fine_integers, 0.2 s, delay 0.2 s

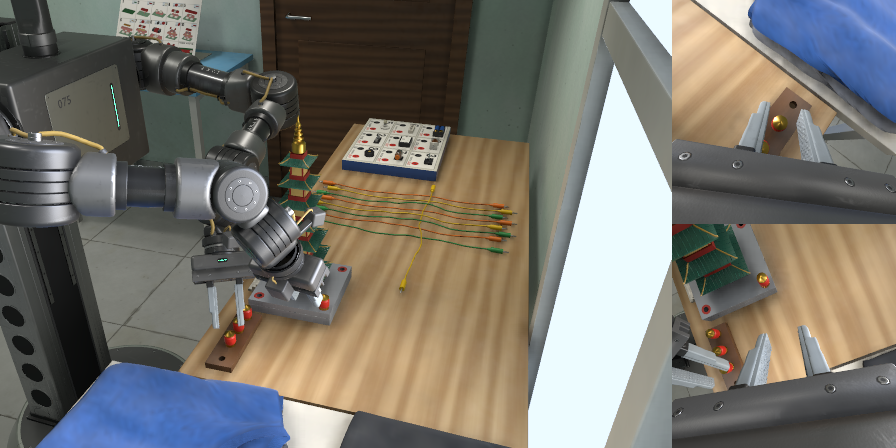R 646 -187 154, 9 49 -87, 99 -16 1, 33. L 500 -193 68, 32 -59 -74, -88 -47 0, 33. Base. Camera 923 -934 762, -25 83 -51, 96 29 1
64642,-18700,15414,-20942,-17835,-5678,3262,50046,-19343,6837,22555,-13515,8689,3275,0,0,0

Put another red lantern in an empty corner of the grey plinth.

64638,-18688,15388,-20943,-17836,-5673,3262,50123,-19254,3372,22563,-13502,8682,3276,3,0,-1
